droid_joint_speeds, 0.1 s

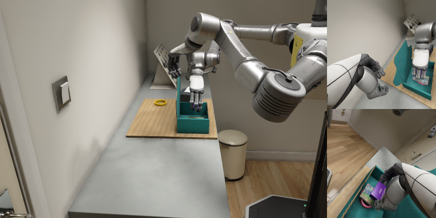R joints 87 39 -90 112 92 -35 -15, 536 85 956, 7 3 -100, -19 98 2, 48, tips 13 14 134, 25 80 136, 7 77 135, -11 75 131. L joints 41 78 -14 131 84 -73 38, 558 286 1168, 2 -17 -99, -90 42 -9, 31, tips 15 -27 134, 25 -74 135, 7 -75 135, -11 -75 132. Torso joints 741. Base. Camera 311 1299 1449, 29 -88 -38, -95 -30 -3

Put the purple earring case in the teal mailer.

[-0.15, -0.10, -0.09, -0.08, -0.23, 0.08, 0.05, 0.68, 0.000, 0.000, 0.000, 0.000, 0.000, 0.000, 0.000, 0.000, 0.000, 0.000, 0.000, 0.000, -0.02, 0.01, 0.02, -0.01, 0.01, 0.01, -0.02, 0.70, 0.000, 0.000, 0.000, 0.000, 0.000, 0.000, 0.000, 0.000, 0.000, 0.000, 0.000, 0.000, 0.000, 0.000, 0.000, 0.00]
